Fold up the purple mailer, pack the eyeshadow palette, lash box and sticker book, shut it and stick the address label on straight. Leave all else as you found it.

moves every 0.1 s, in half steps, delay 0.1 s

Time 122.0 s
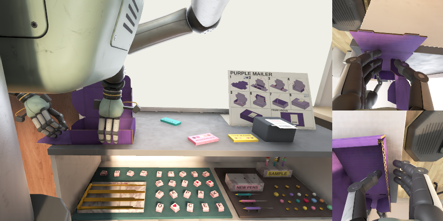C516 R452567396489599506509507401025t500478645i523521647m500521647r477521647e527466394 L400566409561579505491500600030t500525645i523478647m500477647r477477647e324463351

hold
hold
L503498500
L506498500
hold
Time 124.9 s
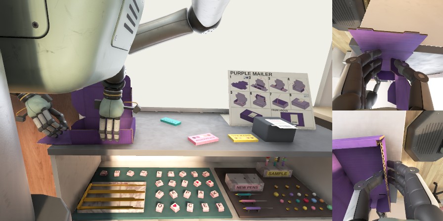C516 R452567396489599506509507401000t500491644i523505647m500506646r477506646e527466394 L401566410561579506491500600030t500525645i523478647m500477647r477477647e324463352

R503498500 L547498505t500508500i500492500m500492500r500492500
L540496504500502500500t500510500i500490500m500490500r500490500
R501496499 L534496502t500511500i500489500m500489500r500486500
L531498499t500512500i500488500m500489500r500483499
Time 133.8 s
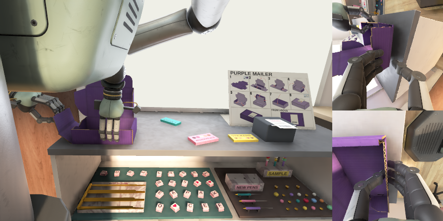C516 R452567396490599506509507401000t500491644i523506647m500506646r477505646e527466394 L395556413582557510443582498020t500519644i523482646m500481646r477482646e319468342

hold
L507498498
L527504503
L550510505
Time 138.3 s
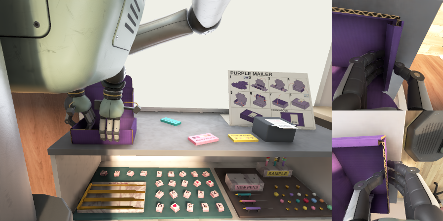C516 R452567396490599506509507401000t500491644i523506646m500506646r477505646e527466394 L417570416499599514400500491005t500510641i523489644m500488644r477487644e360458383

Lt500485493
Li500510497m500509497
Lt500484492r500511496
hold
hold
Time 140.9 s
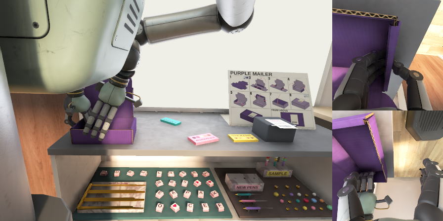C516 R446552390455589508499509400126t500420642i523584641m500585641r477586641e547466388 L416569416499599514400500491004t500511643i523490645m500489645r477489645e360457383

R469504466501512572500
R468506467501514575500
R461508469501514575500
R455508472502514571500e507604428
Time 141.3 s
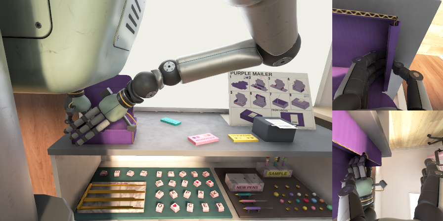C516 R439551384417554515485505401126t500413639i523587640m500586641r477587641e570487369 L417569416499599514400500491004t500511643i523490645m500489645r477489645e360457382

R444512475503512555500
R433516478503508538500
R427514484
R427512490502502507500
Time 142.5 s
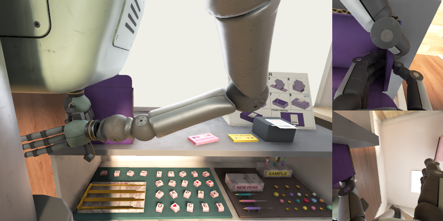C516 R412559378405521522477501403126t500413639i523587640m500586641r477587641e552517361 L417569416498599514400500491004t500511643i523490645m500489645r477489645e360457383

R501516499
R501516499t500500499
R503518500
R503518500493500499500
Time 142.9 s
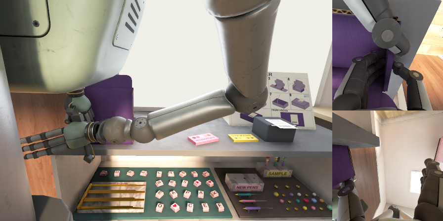C516 R411560378405520523477504403126t500413638i523587640m500586641r477587641e551518361 L417569416498599514400500491004t500511643i523490645m500489645r477489645e360458383

Rt500500501
hold
hold
Lt500485494i500509496m500509496r500510496
Lt500491497i500506498m500506498r500507498
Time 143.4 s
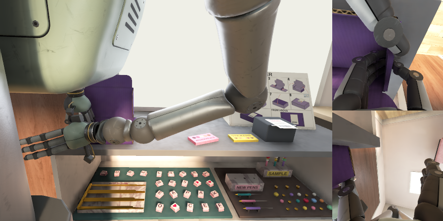C516 R411560378405521523477505403126t500412638i523587640m500586641r477587641e551518361 L417569416498599514400500491004t500511643i523490645m500489645r477489645e360458383

Lt500495498i500504498m500504498r500505498
Lt500496499i500503499m500503499r500504499
Lt500498499i500502499m500502499r500503498
Lt500498500r500503499
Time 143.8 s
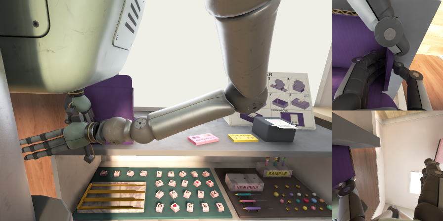C516 R411560378405521523477505403126t500412638i523587640m500586641r477587641e551518361 L417569416498599514400500491006t500512644i523489645m500489645r477489646e360458383

Lt500499500i500501500m500501500r500502499
Lt500499500
L500498500t500499500i500501500m500501500r500501500
Lt500500499i500500499m500500499r500499500
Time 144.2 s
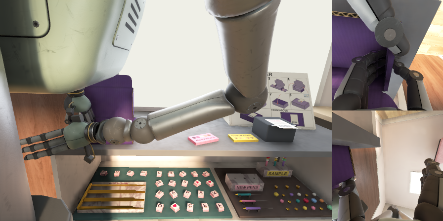C516 R411560378405521523477505403126t500412638i523587640m500586641r477587641e551518361 L417569416498599514400500491007t500513644i523489646m500488645r477488646e360458383

Li500499500m500499500
L500498500t500501500r500499500
Lt500501500i500498500m500498500r500499500
L500496500t500503500i500497500m500497500r500497500
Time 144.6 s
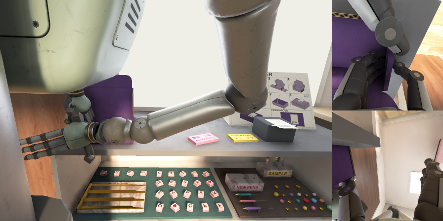C516 R411560378405521523477505403126t500412638i523587640m500586641r477587641e551518361 L417569416498599514400500491010t500514644i523488646m500487645r477487646e360457383

L496492499505502494500t500507500i500494500m500494500r500495500
L494486497511504488500i500494501m500495501r500495501
L494478497514504485500t500505501m500496501r500496501
L496470499515504484500
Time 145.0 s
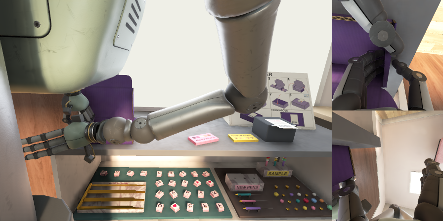C516 R411560378405521523477505403126t500412638i523587640m500586641r477587641e551518361 L416566416506598520400507493021t500520644i523482646m500482646r477482647e353457379

L497466497514504485500i500498500m500498501r500498500
L497464497515504487500
L499462499515504487500i500499500
L499462499514504485500e455488461
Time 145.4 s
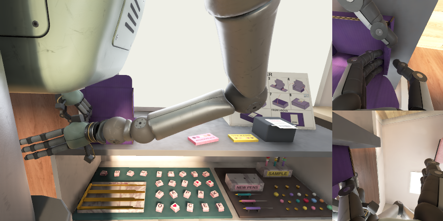C516 R411560378405521523477505403126t500412638i523587640m500586641r477587641e551518361 L416559416516594531402518498024t500521645i523480646m500480647r477480647e342455371

L499464499514504485500
L497470497512504487500
L490482496508504491500
L483494498
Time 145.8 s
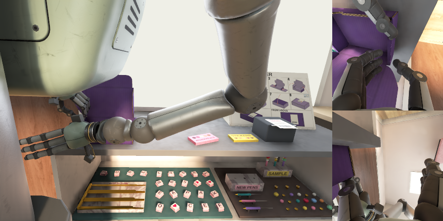C516 R411560378405521523477505403126t500411638i523587640m500586641r477587641e551518361 L415553416525589537404526502024t500521645i523480646m500480647r477480647e335454365

L481502496
L483506498
L489510498
L496512499
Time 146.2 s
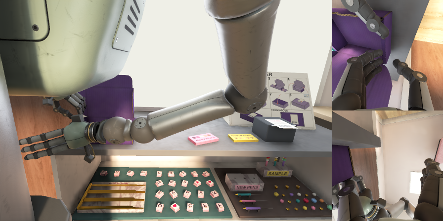C516 R411560379405521523477505403126t500411638i523587640m500586641r477587641e551518361 L411553415526589538404527503024t500521645i523480646m500480647r477480647e331455361

L500512500
L500512500
L501512499
R504514496 L500516497
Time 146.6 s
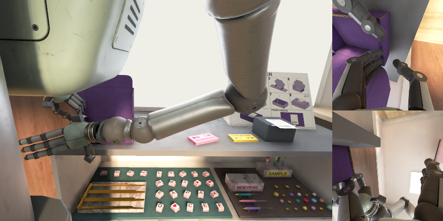C516 R411560379405521523477505403126t500411638i523587640m500586641r477587641e551518361 L411555415526589538404527503024t500521645i523480646m500480647r477480647e331456361

R504504496 L499520499
R503494497 L497522497i500500502
R501482499 L497522497i500500503
R501470499 L497524497
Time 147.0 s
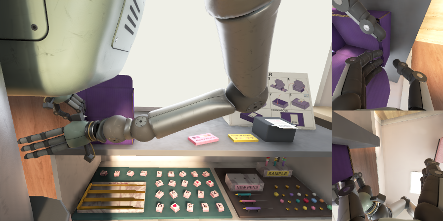C516 R412558378405522522477502403126t500412638i523587640m500586641r477587641e552517361 L412556415528588537404529503024t500521645i523480644m500480647r477480647e331457360

R501466499 Li500500504
R500472500
R500484500
R500494500 Li500500504
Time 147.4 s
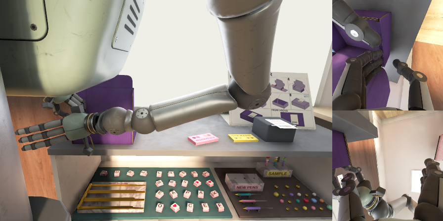C516 R412553378405522522477500403126t500412639i523587640m500586641r477587641e553516362 L412556415528588537404529503024t500521645i523480645m500480647r477480647e331457360

hold
Li500500505
hold
hold
R500500503 Li500499504
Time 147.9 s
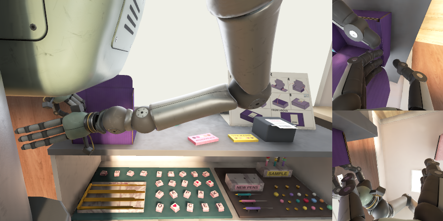C516 R412553378405521522477500403126t500412639i523587640m500586641r477587641e553515362 L412556415529588537405530503024t500521645i523481646m500480647r477480647e331457360

hold
R500500503
hold
Li500498504
R500500500
R514496505494506495500t500515506i500484506m500485506r500484506e509486503 L496516499t500503500i500494503m500497500r500497500
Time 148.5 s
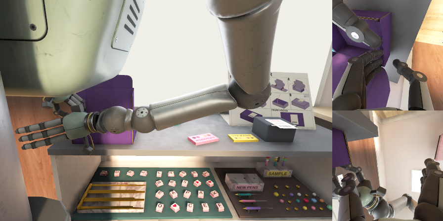C516 R412553378405521522477500403126t500412639i523587640m500586641r477587641e553515362 L412556415529588537405530503024t500521645i523481647m500480647r477480647e331457360

R539490517481518482500t500519506i500480506m500481506r500480506 L494494497t500506500i500490503m500494500r500494500
R560484526471530473500t500519504i500480504m500481504r500480504 L490474496509510505500i500490502
R573478527462536467500t500515501i500486501m500486501r500486501 L486454492517528505500i500494500
R573478527462536467500i500489500m500488500r500489500 L478454488523542505500i500500498e460486441
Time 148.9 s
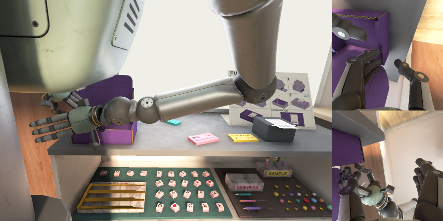C516 R419552382411535530465491407121t500429644i523568646m500568647r477568646e558510363 L410554416528588537404528506032t500526645i523473649m500476647r477476647e329456358

R565482527466534469500t500506500i500490500m500489500r500490500 L478474488524548503500i500503497e463498440
R556486528468532470500t500504500i500494500m500490500r500490500e500466527 L480488492523550502500e467508445
R545490528469530471500t500504500i500494500m500495500r500495500e463434566 L481492494523548502500e473510450
R536494528469530471500t500505500i500495500m500496500r500496500 L481494494523546502500
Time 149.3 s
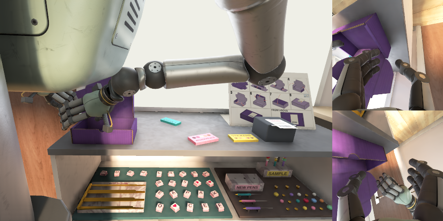C516 R435548389433565537437478425096t500439645i523555646m500553646r477553647e560496372 L405547413541582540414521546036t500527645i523474647m500474647r477474647e319455343

R530496536471530470500t500508500 L481494494521546501500
R524500536463534466500t500501500m500498500r500498500 L480492492523552502500e482518461
R520500540458540460500t500509501i500493501m500493500r500493500e380400576 L477490492528562502500e486514465
R516502545455544458500t500501499i500499500m500499500r500499500e373380565 L472492495530566500500
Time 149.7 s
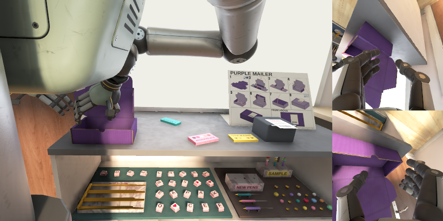C516 R440548395454582533420477444089t500444645i523551646m500550646r477551646e547485384 L402545412553577537433511573036t500527645i523474646m500474647r477474647e316458336

R517504546456546456500t500504499m500501500r500501500e378380545 L473490502530566500500
R516504545456544459500 L474492519525562493500
R516502542459542462500 L475494542518558487500
R511500527472528474500t500501500e419434504 L481498567504536479500
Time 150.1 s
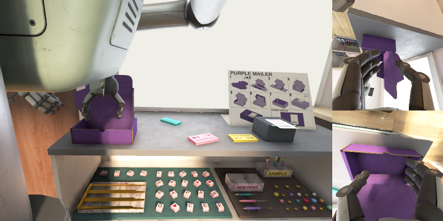C516 R444549405489599512403492479084t500448645i523549646m500549647r477549647e523463394 L396543413569569523475493597036t500527645i523474646m500474647r477474647e316458335

L489502585489514473500
L493504589482504472500
L497504591481500474500
L514504570487498482500
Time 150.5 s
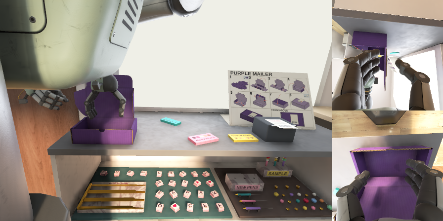C516 R446549408501600500400501492083t500448645i523550646m500550646r477550646e513454395 L392544431583555507491500600036t500527645i523474646m500474647r477474647e326462354

R500500500 L527502544494498492500
L520498519
L509498505
hold
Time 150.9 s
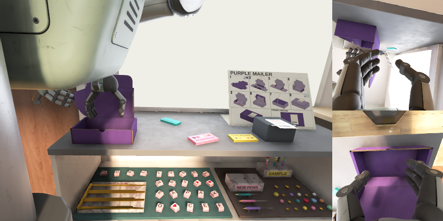C516 R445549408501600501400501491083t500448645i523550646m500550646r477550646e513455395 L396544442587548504491507599036t500527645i523474646m500474647r477474647e335468364

hold
hold
hold
R503498497
R504498496
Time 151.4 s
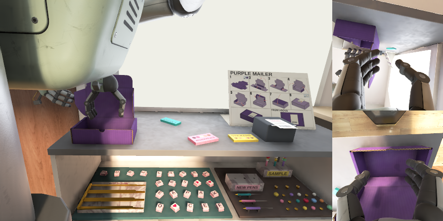C516 R445549408501600501400501491083t500448645i523550646m500550646r477550646e513455395 L396545442587548504491507599036t500527645i523474646m500474647r477474647e335468364

hold
R503498497
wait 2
R503520514500502500500e487494499 L503496500500502500500
R505542532501504501500e480492498 L504496501
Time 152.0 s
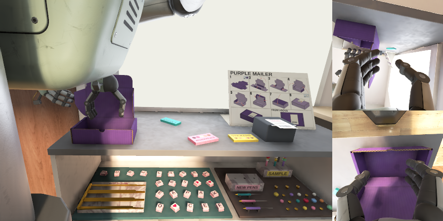C516 R446549408501600501400501491083t500448645i523550646m500550646r477550646e513455395 L396545442587548504491507599036t500527645i523474646m500474647r477474647e335468364

R506556544501506501500e479508499 L506498503501502501500
R506560544503506500500 L506498503503502500500
R505562532 L506496503
R503560517501500501500 L504498501500502500500
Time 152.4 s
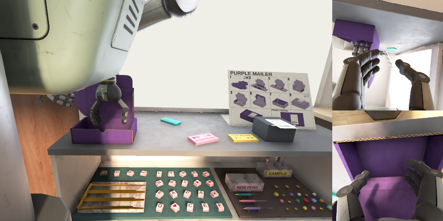C516 R447560416501600501400501495083t500448645i523550646m500550646r477550646e509456395 L397544443587548503493506600036t500527645i523474646m500474647r477474647e335468365

R503548508 L506496503
R501534501 L506498503501504501500
R501520499497500500500 L506498503
R503512497493500499500 L509498503501502499500
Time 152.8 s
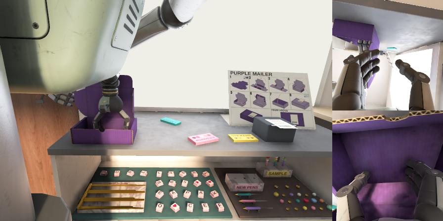C516 R447571419500600502400500495083t500448645i523549646m500549646r477550646e507463395 L397544444587549502495506600036t500527645i523474646m500474647r477474647e337468366

R503512497491500497500i500501501 L523500499501500490500
R503510497490500496500 L535502492501498482500
Rm500502501r500500501 L529500472499494483500
L518498454501488490500
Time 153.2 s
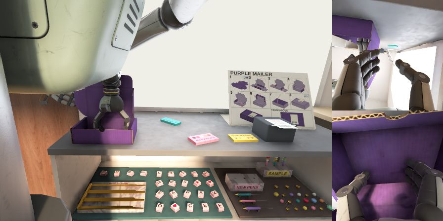C516 R447571420499600497400499495083t500448645i523551647m500549646r477550646e507464394 L402544443590543502495505600036t500527645i523474646m500474647r477474647e338472366

L512496446503470497500
Rr500501502 L512496446501456501500
Rt500501501m500503501 L515494451500446503500
L523494461501446501500r500497501e458500419
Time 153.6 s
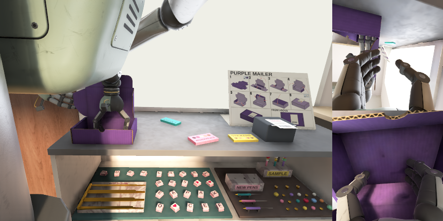C516 R446571420499600497400498495082t500448645i523551647m500549647r477549646e507464394 L405544432588540525470505595036t500527645i523474646m500474647r477477646e321475344

Rm500503500 L536494476500474500500r500496501
Rm500503500 L549496491499508499500r500495501
L557500501500536497500
Rt500500499m500501499 L558500505500552497500r500491502
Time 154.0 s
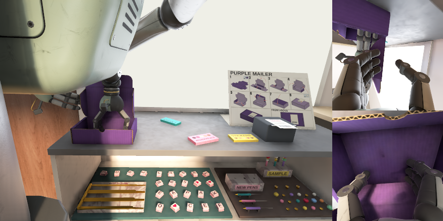C516 R447571420499600497400499495084t500448645i523551647m500551647r477549647e507464394 L410543428584540537457505590036t500527645i523474646m500474647r477479645e320475341

Rm500499499r500505501 L558500508500554497500r500489503
Rr500506501 L549500512501544499500r500493501
Rm500499500r500506501 L530498509500526500500
R501512493r500506501 Lr500500501
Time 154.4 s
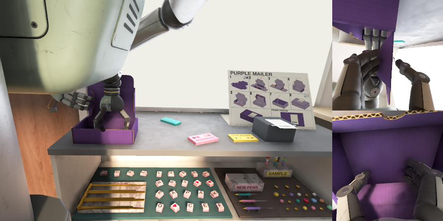C516 R447571420498600497400498496084t500449645i523551647m500551646r477547646e507464394 L421544429593537506492505600036t500527645i523474646m500474647r477470647e331476358

Rr500507501 Lr500502500
Lr500503500
Rr500508501 Lr500504499
Lt500498500i500501500m500502500r500502499
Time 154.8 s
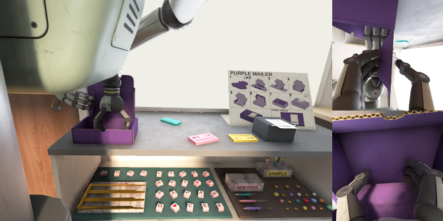C516 R447571420498600497400498496084t500449644i523551647m500550646r477547646e507464394 L422543429593537502496506600036t500527645i523474646m500474647r477469647e333475360

Rr500509501 L504500501t500495500i500505500m500505500
Rr500510501 Lt500495500m500505500
L503500500499500501500t500495500i500505500m500502500
Rr500510501 L503500500t500495500i500505500m500500499
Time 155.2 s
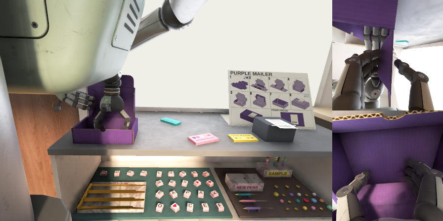C516 R447571420498600497400498496084t500449644i523551647m500550646r477548646e507464394 L423544429593537502496506600030t500524645i523477646m500477647r477470647e333475360

Rr500511501 L503500503499500501500t500495500i500505500
L503502503499500501500t500495500i500505500
Rr500512501 L504502501499500501500t500495500i500505500
Rr500512500 L503500500499500501500t500495500i500500501m500499500
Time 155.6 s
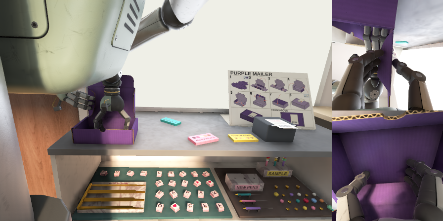C516 R447571420498600497400498496084t500449644i523551647m500550646r477548647e507464394 L423544430592538501496507600025t500519645i523483647m500476646r477470647e333475361

L503500500499500501500t500495500i500499500
Rr500513500 L504500501499500501500t500496499i500504499m500501500r500502500
L504500501499500501500t500496498i500506498m500503500r500504499
L503500500499500501500t500495497i500507498m500504499r500506499
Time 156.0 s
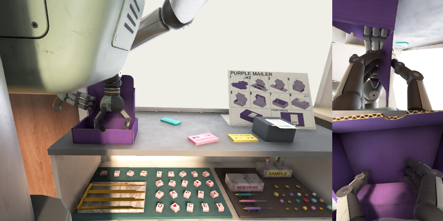C516 R447571420498600497400498496084t500449644i523551647m500550646r477548647e508464394 L423544430592539501496508600021t500514645i523483647m500476646r477470647e334475361

Rr500514499 L501500501t500495497m500504499
L501500501500500503500t500494498i500506498
L503500500m500503500
Rt500500501r500508500 Lt500495499i500507498r500503500
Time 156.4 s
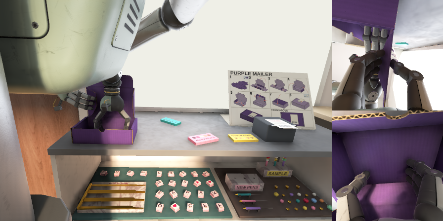C516 R447571420498600497400498496084t500449644i523551647m500550646r477554646e507464394 L424544430591541501496508600014t500511643i523486646m500480645r477474646e334474362

Rr500507500 Lt500495498i500508497m500503499r500504499
Rr500506500 Lt500494498i500508497m500504499
Lt500493497m500504499r500504499
Rr500505501 Li500508498
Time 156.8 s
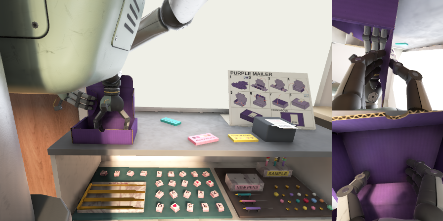C516 R447571420499600497400499496084t500449645i523551647m500550646r477554646e507464394 L424544430591541501496508600009t500509643i523488646m500482645r477478645e334474362

Rt500502500i500499500m500498500r500500501 Lt500492497i500509498m500503500r500503500
Rt500506500i500497500m500496500r500496501 Lt500491497m500504500r500503500
Rt500508500i500496500m500495500r500495501 Li500509497
Rm500497500 Lt500489496i500509496m500504499r500503499
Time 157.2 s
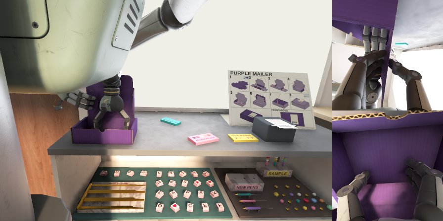C516 R447571420499600497400499496081t500449645i523549647m500548646r477553646e507464394 L424544431591541501495508600004t500508643i523490646m500486645r477481645e334474362

Rt500505500m500499500 Lt500488495i500511496m500505498r500504499
Rt500502501i500501501m500503501r500498501 L500500494t500494498i500505498m500502499r500501500
Rt500491502i500510501m500511501r500505501 L494498492504500501500t500501500i500501500m500499500r500499501
Rt500480501i500516501m500517501r500515501 L491498489507500501500i500499500r500498501
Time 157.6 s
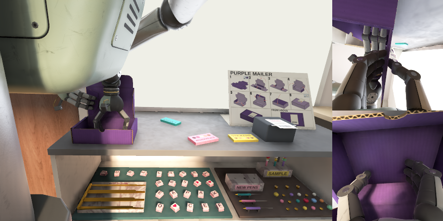C516 R446571420499600497400499496077t500451645i523547647m500546647r477552646e507464394 L424544430591541501495508600003t500507643i523490646m500486645r477483645e334474362

Rt500476499i500517499m500520500r500514500 L488498486508500500500t500500499m500498500r500497500
Rt500478498i500514499m500516499r500512500 L488500489507500501500t500499498i500499499
Rt500487497i500509499m500515498r500512499 Li500499499m500498500r500498499
Rt500491496m500509498r500513498 L500500497500500500500t500501498i500494500m500494500r500494500
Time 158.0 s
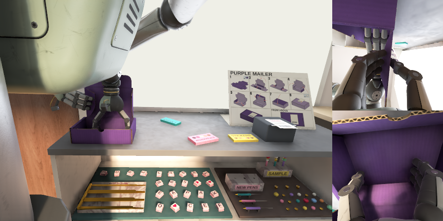C516 R447571420499600497400499496116t500432646i523566647m500565647r477564647e507464394 L421544429591541503495503600011t500513645i523488646m500484645r477480645e331474359

Rt500493497m500502500r500511498 Lt500510499i500488500m500489501r500489501
Rt500494497m500498500 L487498496500500503500t500512499m500489501r500488501
L464494494502500507500t500511500i500494500m500494501r500489501
Rm500497501r500499500 L440490491500500511500t500505501m500499501r500493501
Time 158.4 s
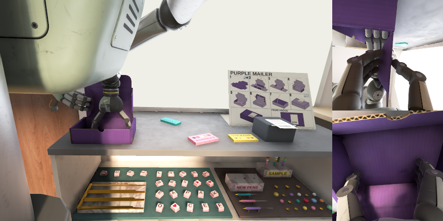C516 R446571420499600496400499495126t500426644i523570647m500572646r477576645e506464394 L420544428591541503495503600027t500520644i523479646m500475646r477470646e331473358

Rt500497500m500497501 L426490488498500514500m500502500
R507494490t500498500r500497501 L426492480488492516500m500503500r500502500
R509470478501500496500t500499500m500497501r500497501 L440496471472476518500m500503500r500506500
R506442467504500498500r500496501 L462500462457464517500r500507500e473478461
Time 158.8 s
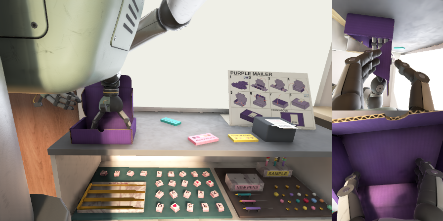C516 R447571419500600495400500495126t500424644i523571647m500570647r477575646e507463395 L403543425586552504490508599033t500525644i523477646m500475646r477465647e324466350

R504418460506500500500t500502501m500500501r500497501 L484500458450456516500r500506500
R518420448506500500500t500503502m500501500e535444500 L497504459450454513500r500504500
R537432436504500498500t500503501r500499500e544432497 L501506460448454512500r500504500
R564452440501496499500r500499500e563442494 L503506465448454512500
